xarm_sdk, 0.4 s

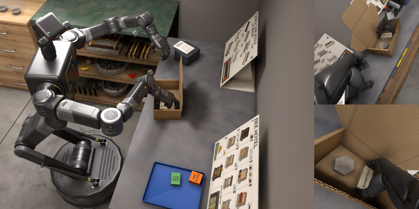R 575 -39 20, 0 0 -100, 100 0 0, 76, tips 15 3 124, 23 96 127, 6 93 125, -10 42 56, -22 41 51. L 525 236 136, 0 0 -100, -76 65 -1, 44, tips 15 -17 124, 21 -76 126, 4 -77 125, -12 -77 122, -28 -79 109. Base. Camera 573 -1115 1250, -3 66 -75, 100 3 -2
right.set_servo_cartesian([574.8, -38.6, 20.0, 179.7, 0.2, 89.8])
right.set_gripper_position(672)
right.move_thumb(15.2, 3.4, 124.5)
right.move_index(23.1, 95.6, 126.6)
right.move_middle(6.2, 93.0, 125.3)
right.move_ring(-10.0, 42.2, 56.0)
right.move_little(-21.8, 41.4, 51.0)
left.set_servo_cartesian([525.4, 235.6, 135.6, -179.7, 0.0, -130.2])
left.set_gripper_position(389)
left.move_thumb(15.4, -17.4, 123.9)
left.move_index(20.6, -76.1, 125.5)
left.move_middle(3.9, -76.6, 125.1)
left.move_ring(-12.5, -76.7, 121.7)
left.move_little(-27.7, -78.9, 109.0)
base.move(0.0, 0.0, 0.0)

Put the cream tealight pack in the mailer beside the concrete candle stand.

right.set_servo_cartesian([574.4, -39.1, 18.1, 179.7, 0.2, 89.8])
right.set_gripper_position(722)
right.move_thumb(15.2, -0.4, 124.3)
right.move_index(23.1, 98.9, 126.6)
right.move_middle(6.2, 95.4, 125.2)
right.move_ring(-10.5, 41.7, 56.6)
right.move_little(-21.1, 40.6, 51.6)
left.set_servo_cartesian([525.5, 235.8, 135.5, -179.7, 0.0, -130.2])
left.set_gripper_position(391)
left.move_thumb(15.4, -17.1, 123.9)
left.move_index(20.6, -76.2, 125.5)
left.move_ring(-12.5, -76.8, 121.7)
left.move_little(-27.7, -79.0, 109.0)
